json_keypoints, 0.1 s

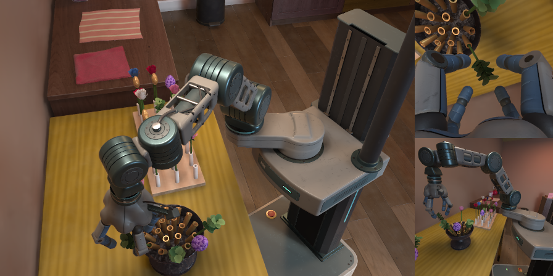R 634 59 1028, 5 -9 -99, 100 -6 6, 65, tips 0 -42 158, 41 0 158, 0 42 158, -42 0 158. Base. Camera 771 571 1847, -39 -58 -71, -83 56 0
{"arm": {"points": [627.3, 69.2, 1147.2, 591.4, 61.1, 1025.4, 675.7, 56.2, 1030.3], "thumb": [0.0, -41.9, 158.0], "index": [40.9, 0.0, 158.3], "middle": [0.0, 41.6, 157.7], "ring": [-42.4, 0.0, 158.0]}, "base": [0.0, 0.0, 0.000]}

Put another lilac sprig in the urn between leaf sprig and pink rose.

{"arm": {"points": [607.9, 50.9, 1173.0, 574.1, 41.9, 1051.1, 656.2, 37.9, 1056.4], "thumb": [0.0, -41.7, 157.9], "index": [40.7, 0.0, 157.6], "middle": [0.0, 40.4, 157.7], "ring": [-41.3, 0.0, 157.6]}}
